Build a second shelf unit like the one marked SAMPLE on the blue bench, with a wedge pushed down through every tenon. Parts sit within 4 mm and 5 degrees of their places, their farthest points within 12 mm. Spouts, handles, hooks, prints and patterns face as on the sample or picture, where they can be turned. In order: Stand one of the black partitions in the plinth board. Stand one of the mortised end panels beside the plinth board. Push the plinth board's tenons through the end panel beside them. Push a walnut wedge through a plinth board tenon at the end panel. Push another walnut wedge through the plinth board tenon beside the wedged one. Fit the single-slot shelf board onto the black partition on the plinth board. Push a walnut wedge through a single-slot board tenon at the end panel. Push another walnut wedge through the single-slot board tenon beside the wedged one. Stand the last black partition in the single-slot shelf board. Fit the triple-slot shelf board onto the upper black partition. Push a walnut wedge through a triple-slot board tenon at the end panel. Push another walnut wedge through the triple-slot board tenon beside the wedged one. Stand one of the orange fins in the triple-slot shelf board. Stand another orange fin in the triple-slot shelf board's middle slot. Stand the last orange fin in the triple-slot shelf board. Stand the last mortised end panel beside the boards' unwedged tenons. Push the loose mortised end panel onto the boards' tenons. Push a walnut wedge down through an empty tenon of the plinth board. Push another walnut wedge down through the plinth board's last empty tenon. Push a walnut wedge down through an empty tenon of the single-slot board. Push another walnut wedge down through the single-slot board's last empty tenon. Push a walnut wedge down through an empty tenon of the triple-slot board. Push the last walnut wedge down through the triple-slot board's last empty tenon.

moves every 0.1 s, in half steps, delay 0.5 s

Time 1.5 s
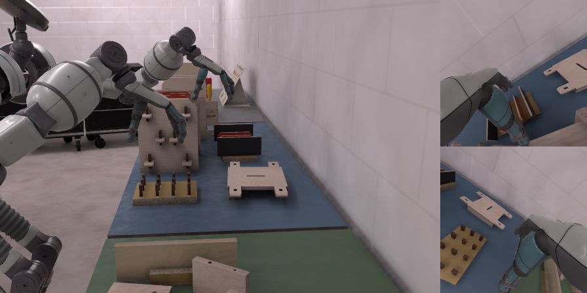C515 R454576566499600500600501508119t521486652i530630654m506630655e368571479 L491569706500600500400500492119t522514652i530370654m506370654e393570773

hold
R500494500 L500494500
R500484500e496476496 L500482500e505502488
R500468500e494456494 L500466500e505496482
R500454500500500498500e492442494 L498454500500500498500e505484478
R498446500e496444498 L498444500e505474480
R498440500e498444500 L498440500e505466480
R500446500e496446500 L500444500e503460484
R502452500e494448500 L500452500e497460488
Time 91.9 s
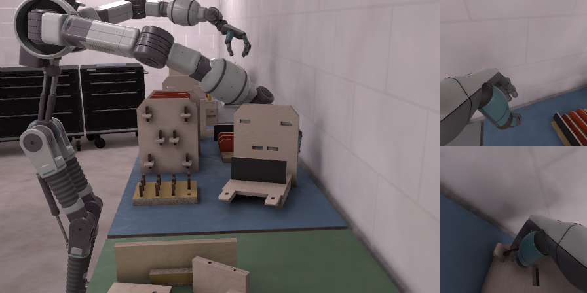C515 R558617639488586450594494466000t519548652i524571655m509556579e445516639 L520535845503588453400501494042t521473653i534411654m509411654e382475896

hold
Rt502508498i501491497
Rt499500500i500499500
Rt500499500i500501500
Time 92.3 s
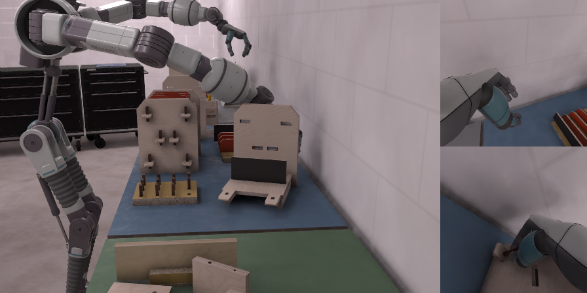C515 R558616639487586450594494466000t520548653i525571655m509556579e445516638 L520534845503588453400500494042t521473653i534411654m509411654e382475896

hold
Rt501500500i500501500
Rt500499500i500501500
Rt500497500i500503500
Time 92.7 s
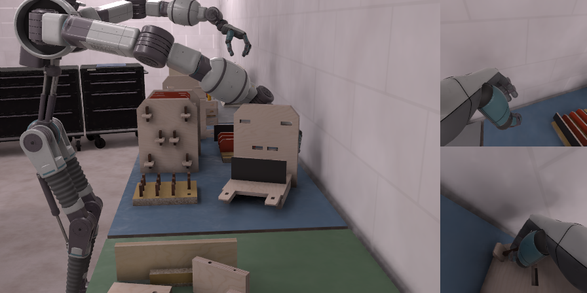C515 R558616639487586450594494466000t520547653i524571655m509556579e445516638 L520534845503588453400501494042t521473653i534411654m509411654e381475896

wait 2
Ri500499500
R500490502
R500468504t499499500
R502452506498500500500t500502500i499498500m500498514e500468492
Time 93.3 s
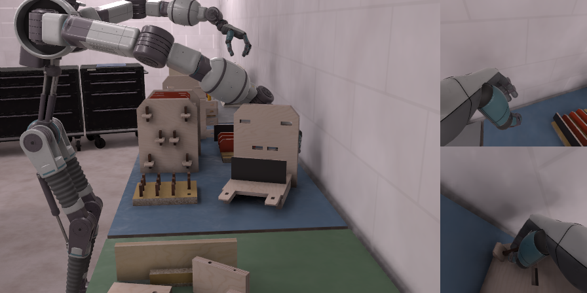C515 R558617638487586450594494466000t521545653i524574655m509556579e445516638 L520534845503588453400501494042t521473653i534411654m509411654e381475896

R502452506494500500500t501504500i500495500e502468498
R502470506490498499500
R502488508486498499500t501504500i501495500m500501503
R504500506482500499500t500504500i500495500
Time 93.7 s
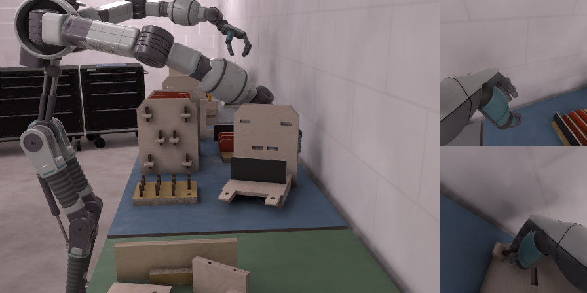C515 R558615638487586450594494466002t521543653i525575655m509556579e445516638 L520534845503588453400501494042t521473653i534411654m509411654e381475896

R504506506480500499500i501495500
R502504504482498497500t500503500
R500502504484498497500t500503499i501495498m500500499
R500502502t501509497i502489496m500500496
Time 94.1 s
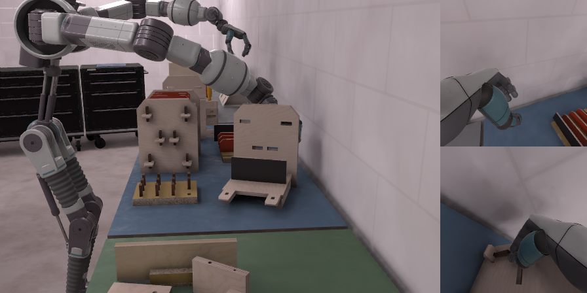C515 R558607639488583446594492467000t521546653i524570655m509554593e445510637 L520534845503588453400501494042t521473653i534411654m509411654e381475896

R500502504496500500500t500504499i500496499
Rt500503499m500500496
Ri500496499m500500496
R500504498m500500496
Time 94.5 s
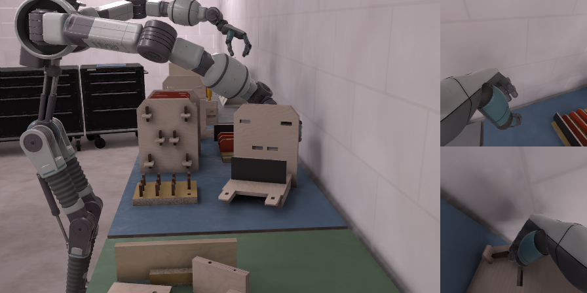C515 R559607640490576436594487469000t521549653i525566656m509554593e447512641 L521534845503588453400500494042t521473653i534411654m509411654e381475896

R498512496i501497499m500500498
R496516494
R494514492i501497499
R492516492t501506498i501494498m500500501
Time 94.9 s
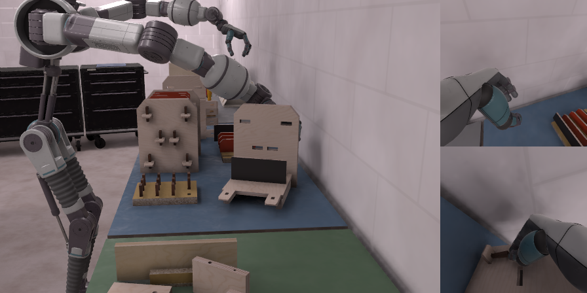C515 R559607640490574434594486470000t521549653i525565655m509554588e447512643 L520534845503588453400501494042t521473653i534411654m509411654e381475896

R494526494i501493498
R494534494t501507499e502514508
R494542494e501518510
R496546492e502520508
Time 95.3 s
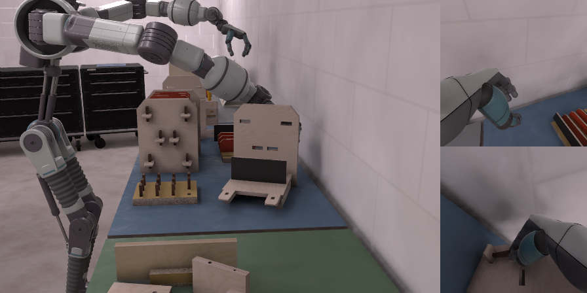C515 R559609640490574434594485470000t521549653i525565655m509555585e447513643 L520534845503588453400501494042t521473653i534411654m509411654e381475896

R499546490t507507499i501489497
R499544488i501488496m500500499
Rt513507499i502486496
hold
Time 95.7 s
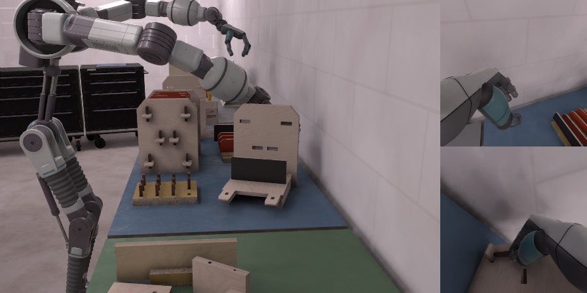C515 R558610640491574434594485470000t517550653i525568656m509554586e447514644 L520534845504588453400501494042t521473653i534411654m509411654e381474896

Rt516509499i502487496m500500498
Rt517502502i501496499
Rt517508500i501491497m500500501
Rt518509500i502491497m500499500
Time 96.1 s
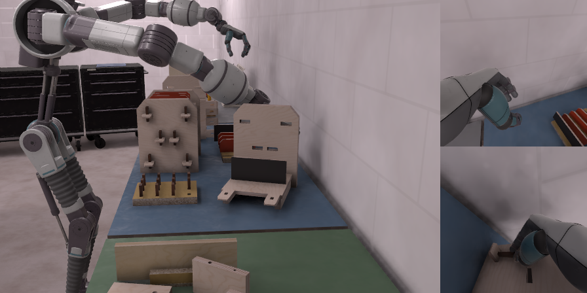C515 R558612641490574433594485470000t506552651i525567656m509555586e448516646 L519535846503588452400501494042t521473653i534411654m509411654e382475896

Rt518510499i502489496m500500499
Rt518511499m500501497
Rt517512498i501488495
R501530484
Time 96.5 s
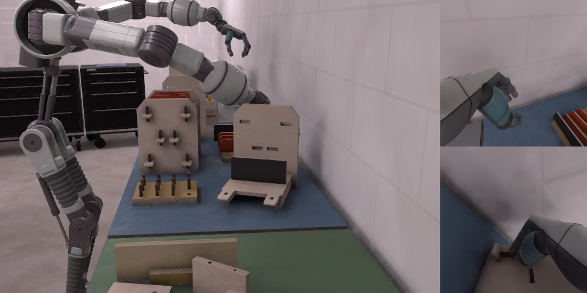C515 R558614641490574433594485470000t505553650i526561654m509555584e448516646 L520535845503588453400501494042t521473653i534411654m509411654e382475896

R505536482t517513498i502486494m500500497
hold
R501536484
hold
hold
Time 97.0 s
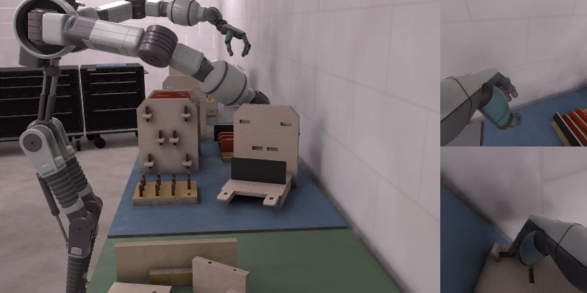C515 R558614641491574433594485470000t505554650i526561654m509556583e448516645 L520534845504588453400501494042t521473653i534411654m509411654e382475896

hold
R497534486
R497538486
R495542486
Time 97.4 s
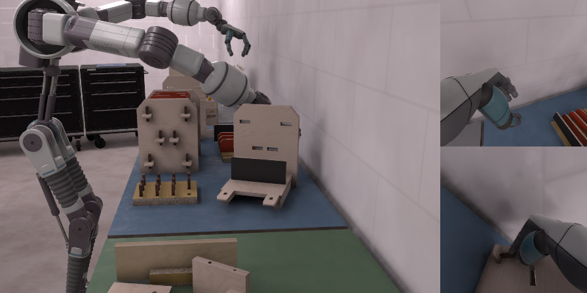C515 R559614640491574433594484470000t504555649i526561654m509556581e448518647 L520534845504588453400501494042t521473653i534411654m509411654e381475896

R495540486
R495538486
hold
hold
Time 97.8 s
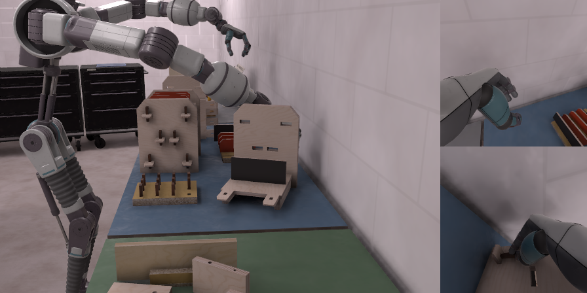C515 R559615640491574433594484470000t504556649i526561654m509556581e448518647 L520534845504588453400501494042t521473653i534411654m509411654e382474896

R497540486
R497546484
R497550486
R495552486
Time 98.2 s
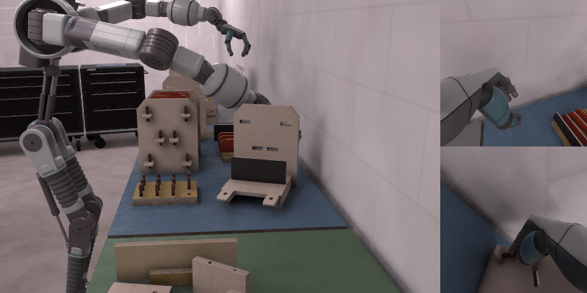C515 R559616640491573433594484470000t504556649i525562654m509556581e448519648 L520534845504588453400501494042t521473653i534411654m509411654e382475896

R495552486
R495554484
R495554484
hold
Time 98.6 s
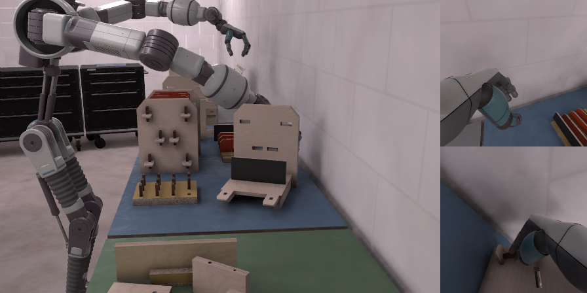C515 R559617640491573433594484470000t504557649i525562654m509556581e448520648 L519534845504588453400501494042t521473653i534411654m509411654e381474896

R497550482
hold
hold
R499534488504500502500
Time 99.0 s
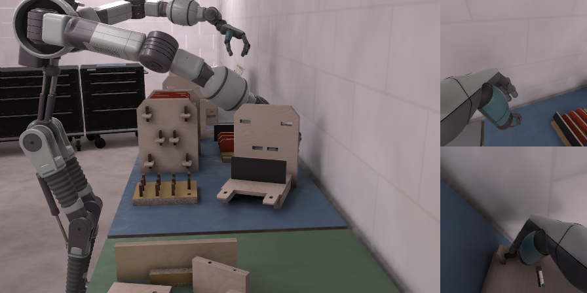C515 R559618641491573432594483470000t502558648i525563655m509557580e448522650 L519534846504588452400501494042t521473653i534411654m509411654e381474896

R498518494502500502500t518510499m500499499
R500498498502500502500t517504501i502490496m500499501e501482488
R500480500502500500500t515494504i500503500m500499505e501472488
R500468498t518485505i499511500m500498508
R498464494504502502500t515485504i498514501
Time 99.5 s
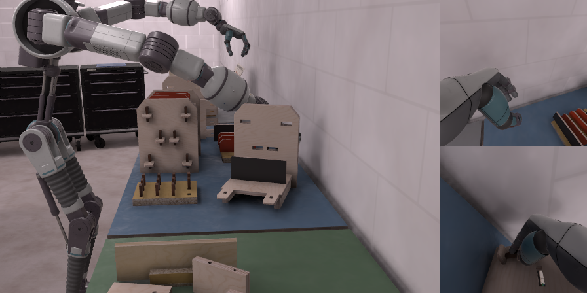C515 R559619641491573432594483470000t501558647i525563655m508557580e448522650 L519534846504588452400501494042t521473653i534411654m509411654e382475896

R499478486t510488502i498513501m500500507
R499498484506502504500t503495501i499505501m500500503
R501512488504502504500t500499500i499500500m500500503
Rt499501500
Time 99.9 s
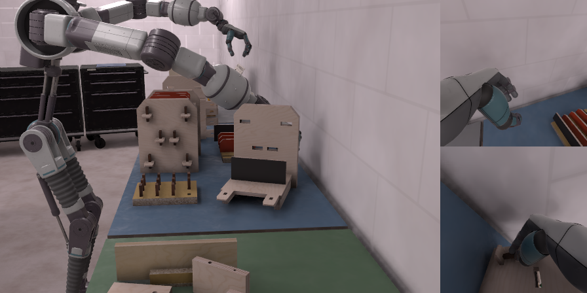C515 R560616640492572431594483470000t510554650i526563654m508556583e449519648 L521534844503588453400501494042t521473653i534411654m509411654e382475896

Ri500499500m500499502
Rt500502500i500498500
Rt500505500i501495500
Ri501494500
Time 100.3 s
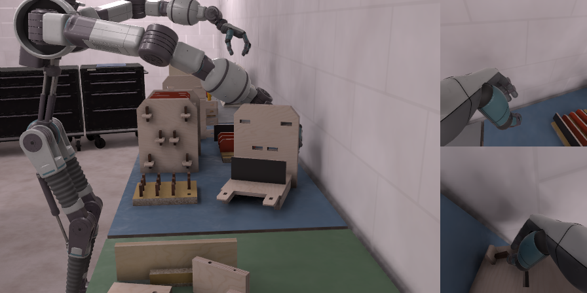C515 R559611638490574434594485469005t522540653i524577655m508555591e448515645 L520533845504588453400501494042t521473653i534411654m509411654e381474897

Rt500505500i501494500
Rt500504500i501494500
Rt500504500
Rt499504500i500496500
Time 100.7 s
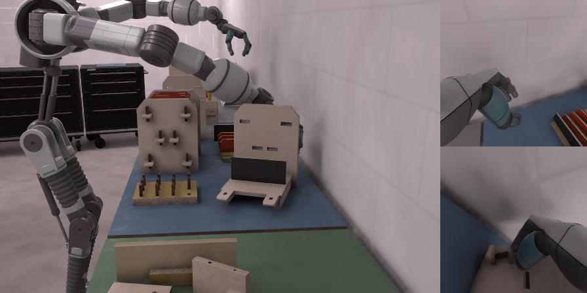C515 R560611638489574434594486468002t522542653i524574655m508554593e448515645 L520533845504588453400501494042t521473653i534411654m509411654e381474896

Rt500503499i500496499
Rt500508497i501490497m500500497
Rt501506498i501495498m500499496
Rt500504499i500497499m500500496
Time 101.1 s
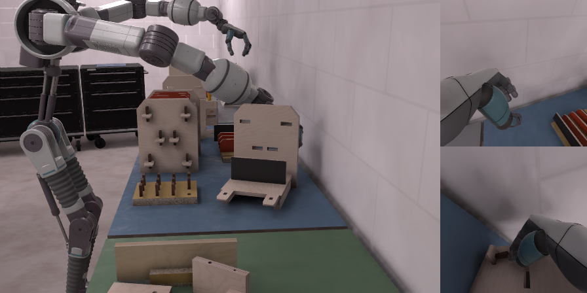C515 R560611638489574434594486468000t522548653i525567656m508554593e448516645 L520534845504588453400501494042t521473653i534411654m509411654e381474896

Rt500503500i500499500m500500497
Rt500503499i500501500m500501500
Rt500504499i501500500m500500502
Rt501505499i501496499m500500501
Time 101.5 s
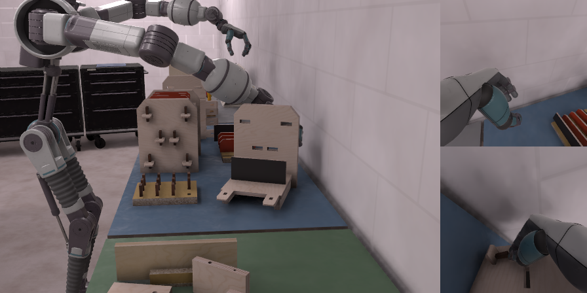C515 R560611638489574434594486468000t521549653i525564655m508554591e448516645 L520534845504588453400501494042t521473653i534411654m509411654e381474896

Rm500500499
Rt500504499m500500497
Rt500502499i500498499m500500498
R500504500t500501499m500500501
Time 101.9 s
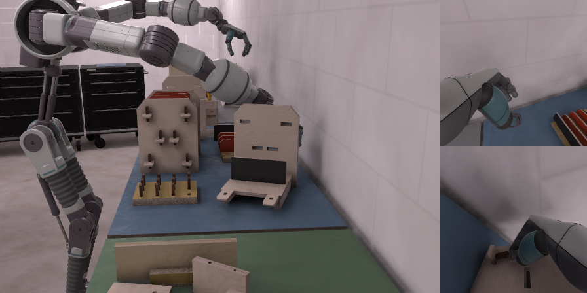C515 R560612638489574434594486468000t521549653i525566655m508554589e448516645 L520534845504588453400501494042t521473653i534411654m509411654e381474896

Ri500499500m500500503
R498504500i500502500m500500504
Ri500502500
Rt500504499i500501500
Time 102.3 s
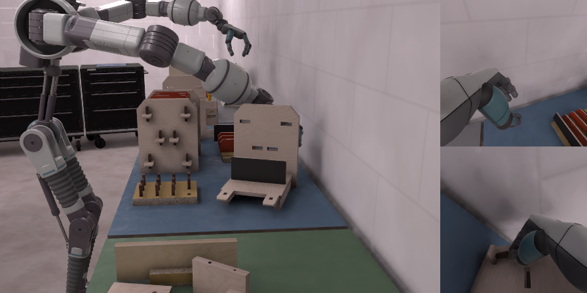C515 R560612638489574434594486468000t521550654i525566655m508554588e448516645 L520534845504588453400501494042t521473653i534411654m509411654e381474896

Rt500503499
hold
hold
hold
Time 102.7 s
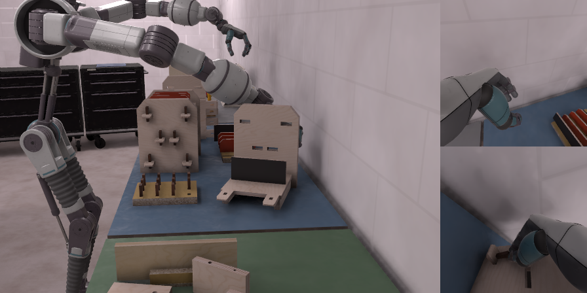C515 R560612638489574434594486468000t521548653i525564655m508554591e448516646 L520534845503588453400501494042t521473653i534411654m509411654e381474896

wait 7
Ri500502500
hold
Rt500503499
hold
hold
hold
Rm500500499
hold
R500502500i500503501
R496508498
R492512496500502500500
R490516495t501506498i501497499m500500499
R490520497t501512496i502489496m500500496
R492526496t502516494i503484493
R492534496t501506498i501495498m500500496
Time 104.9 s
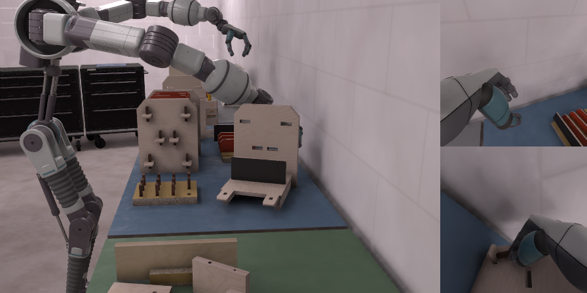C515 R559612638489574434594486468000t521547653i526565655m508554591e448516646 L520534845503588453400501494042t521473653i534411654m509411654e381474896

R492540496t500500499i499502500m500500496
R492542494i499503500
Ri500502500m500500501
R497532490t501503499i501500499
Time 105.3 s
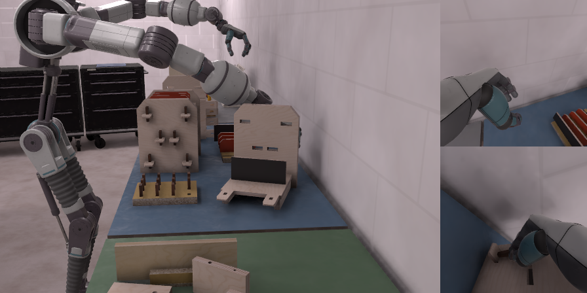C515 R558613638489574434593485467000t521550652i527564655m508554588e448517645 L520534845504588453400501494042t521473653i534411654m509411654e381474896

hold
R496526492
hold
Rm500500499
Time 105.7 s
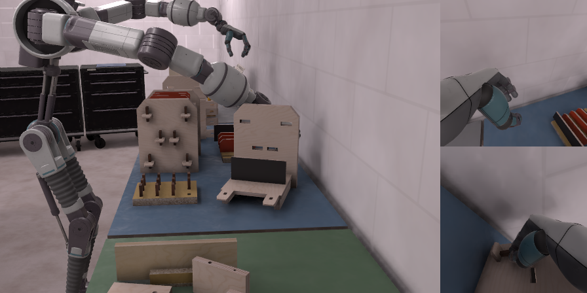C515 R558615639489574434593484468000t520548652i526565655m508554584e447519646 L519535845503588453400500494042t521473653i534411654m509411654e382475896

R496526492
R496528492
R496532492
hold
hold
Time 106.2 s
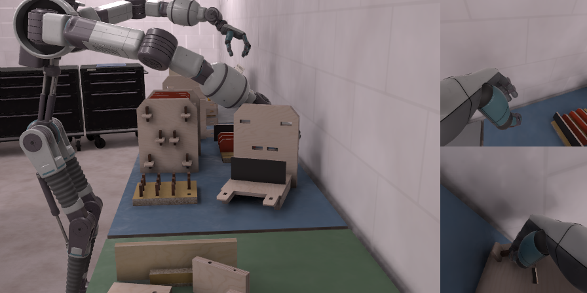C515 R558615638489574434593484468000t520549652i526565655m508554586e447519646 L520535845503588453400501494042t521473653i534411654m509411654e382475896

hold
R496512496t500501500i500501500m500500501e502492498
R496492504t501496501i500507501m500500503
R493466520t500489501i498516502m500500506
R488440537502498502500t500487500i498517501m500500507
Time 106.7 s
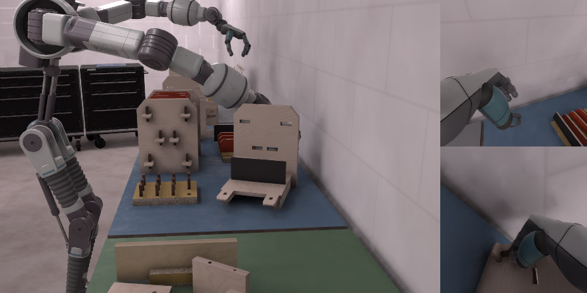C515 R558616638490574434593484467000t520549652i526565655m508554585e447519646 L520534845504588453400501494042t521473653i534411654m509411654e382475896

R474412545502496500500t500491500i498516501e492432468
R456406542502496500500t501497500i499508499e484426455
R446406535504496500500i500499498e479424447
R446408529504496502500e473430445
R445408523504496502500t500501500i500497499e471434444
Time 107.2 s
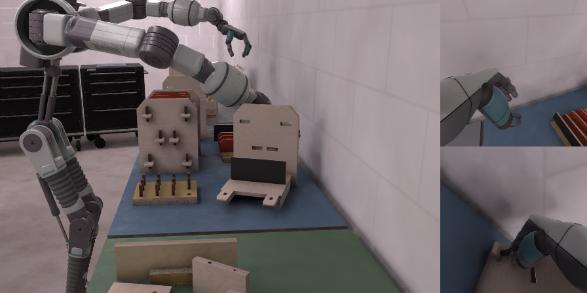C515 R557614640488574434593486467000t521545653i526568656m508554588e448516644 L521535844503588453400500494042t521473653i534411654m509411654e382475897

R441408521504496502500e467438444
R435408515504494502500t500501500e461440442
R429406508506494502500e453442438
R422412494506494502500e445448431
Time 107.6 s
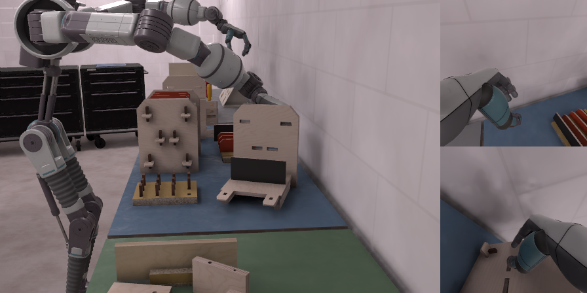C515 R550594649492575435594485471011t521536653i524582656m508554593e445501636 L520533845504588453400501494042t521473653i534411654m509411654e381474897

R419424482506494502500e436458425
R416438464506492502500t500501501e424472414
R415448448506492502500e411480407
R414472427506492502500t500501500e401500403
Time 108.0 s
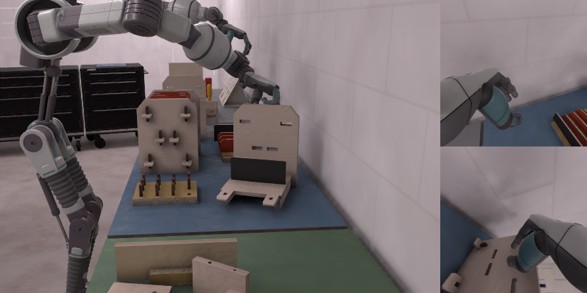C515 R539575653495577437596485475009t521537653i524579655m508554593e438488623 L521534845503588453400501494042t521473653i534411654m509411654e381475897

R418488416508492502500e393512404
R422508410508492502500
R425524408506492502500
R428536412506494500500
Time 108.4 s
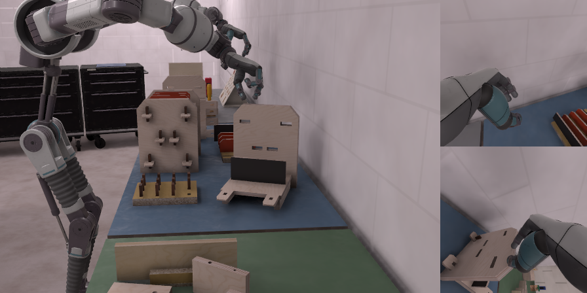C515 R523558651499580440597486480008t521538653i524579655m508554593e425479608 L520534845504588453400501494042t521473653i534411654m509411654e381474896

R430546418506494500500
R430558424506492500500
R432564428504492500500
R433574437504492500500
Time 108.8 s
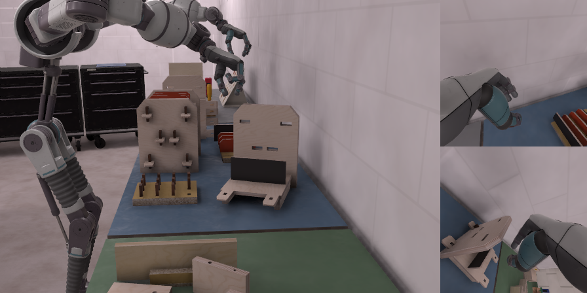C515 R505555634503583444598487486007t521539653i524579655m508554593e397483585 L520534845503588453400501494042t521473653i534411654m509411654e381475897

R437580443506494500500
R439586447506494500500
R442590453506494500500
R444594459504492500500
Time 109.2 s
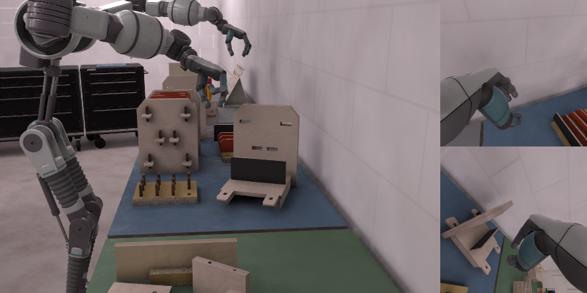C515 R492563619505585447599487490007t521539653i524579655m508554593e380491575 L520534845504588453400501494042t521473653i534411654m509411654e381475897

R446596461504494498500
R448598465504494498500
R449598471504494500500
R457590476504494500500
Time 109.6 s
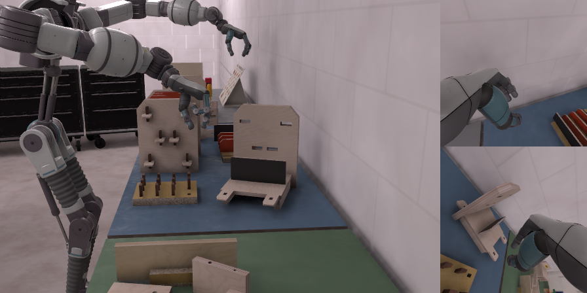C515 R479578608508587451599488494007t521539653i524579655m508554593e360501569 L520534845504588453400501494042t521473653i534411654m509411654e381475897

R467576482504496500500
R479556489
R490536495
R498518500
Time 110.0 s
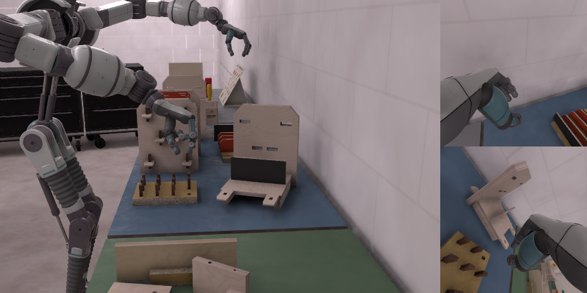C515 R468598600511588453599487498007t521539653i524579655m508554593e348505568 L520534845504588453400501494042t521473653i534411654m509411654e381475897

hold
hold
hold
hold
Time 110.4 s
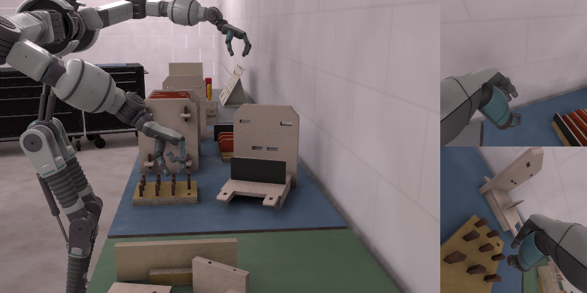C515 R461613596512589456599487501007t521539653i524579655m508554593e346505567 L520534845504588453400501494042t521473653i534411654m509411654e381475897

hold
R500498500
hold
hold
hold
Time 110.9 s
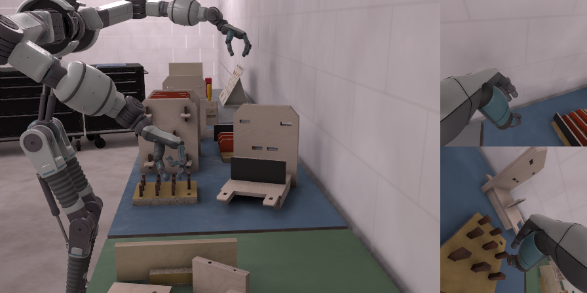C515 R461615596512589456599487501007t521539653i524579655m508554593e347505567 L520534845503588453400501494042t521473653i534411654m509411654e381475896

R502520500
R502540500
R500546500
R500536500
R500518502
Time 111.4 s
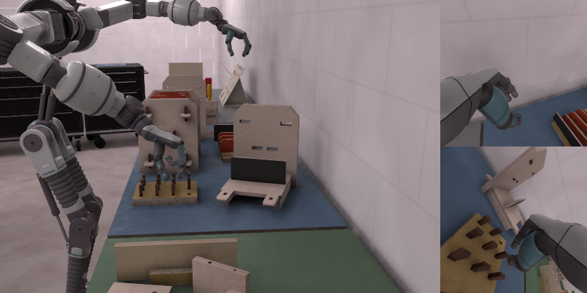C515 R461615596512589456599487501007t521539653i524579655m508554593e347505567 L520534845503588453400501494042t521473653i534411654m509411654e381475896

hold
hold
Rt500501500i500499500
Rt500504500i500495500
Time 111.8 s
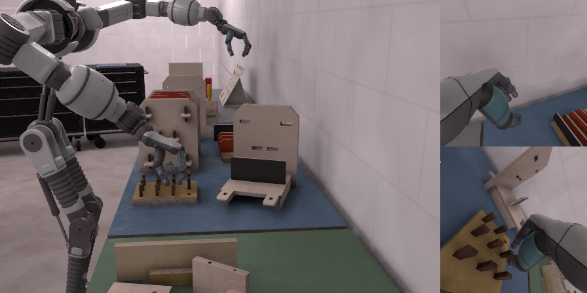C515 R461621596512589456599487501007t521539653i524579655m508554593e352505568 L520534845503588453400500494042t521473653i534411654m509411654e381475896

hold
Rt500504500i500495500
Rt500504500i501495500
Ri501495500
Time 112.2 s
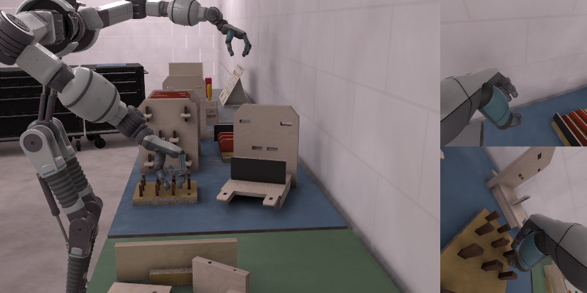C515 R461623596512589456599487501007t521539653i524579655m508554593e354505568 L520534845503588453400501494042t521473653i534411654m509411654e381475896

Rt500504500i501494500
Rt500501500i500497499
Rt501506498i501492497m500500497
Rt501511496i501489495m500499496
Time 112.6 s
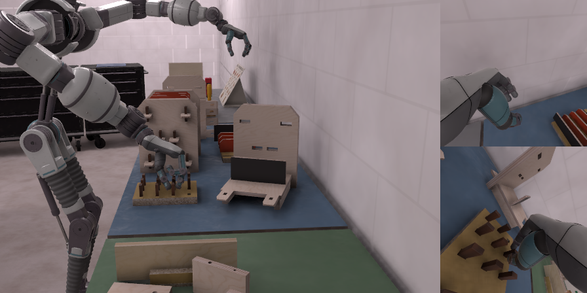C515 R461623596512589456599487501001t521543653i524574655m508554593e354505568 L520534845503588453400500494042t521473653i534411654m509411654e381475896

Ri502489496
Rt501512496i502488496m500500496
Rm500500496
Rm500500496
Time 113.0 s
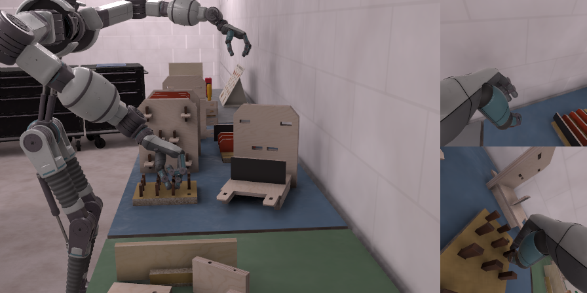C515 R461623596512589456599487501000t521544654i525570656m508554593e354505568 L520534845503588453400501494042t521473653i534411654m509411654e381475896

Rm500500496
hold
R500490500t502511497m500500496
R500470500
